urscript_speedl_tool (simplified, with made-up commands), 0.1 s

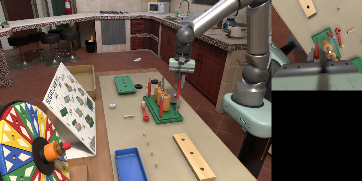R 205 391 843, -1 100 0, -99 -1 17, 15. Base. Camera 592, 0 45 90, 100 -1 0

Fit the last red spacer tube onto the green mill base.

speedl(in_tool([0.001, 0.001, 0.165, 0.00, 0.00, 0.00]), a=5)
rq_move(255)
set_base([0.000, 0.000, 0.00])
